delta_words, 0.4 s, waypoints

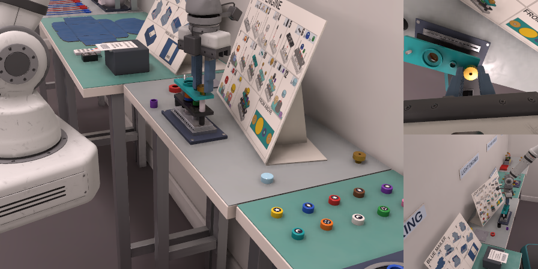R 11 361 1025, 1 100 0, 72 0 -69, 23. Base. Camera 481, 1 42 91, 100 -2 0

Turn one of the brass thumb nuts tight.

R right 0 open 15 B500500500
